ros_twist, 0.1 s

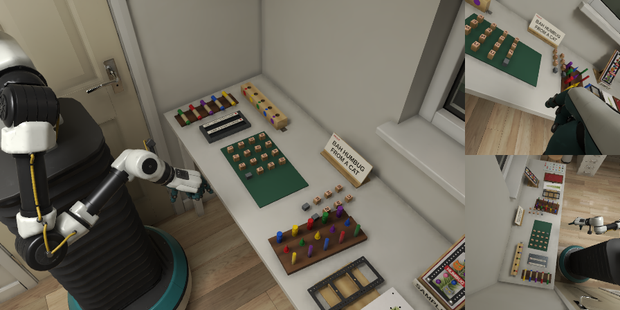R 277 -322 915, 0 0 -100, 91 -42 0, 72, tips 15 -12 123, 15 106 124, 6 44 75, -10 40 66, -21 39 60. Base. Camera -1 -987 1850, 37 56 -74, 79 -61 -7

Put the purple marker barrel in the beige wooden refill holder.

twist: {linear: {x: -0.001, y: 0.005, z: 0.002}, angular: {x: 0.00, y: 0.00, z: 0.00}}
gripper: {position: 0.072}
thumb: {thumb_x: 0.000, thumb_y: 0.000, thumb_z: 0.000}
index: {index_x: 0.000, index_y: 0.000, index_z: 0.000}
middle: {middle_x: 0.000, middle_y: 0.000, middle_z: 0.000}
ring: {ring_x: 0.000, ring_y: 0.000, ring_z: 0.000}
little: {little_x: 0.000, little_y: 0.000, little_z: 0.000}
cmd_vel: {linear: {x: 0.001, y: -0.011}, angular: {z: 0.08}}
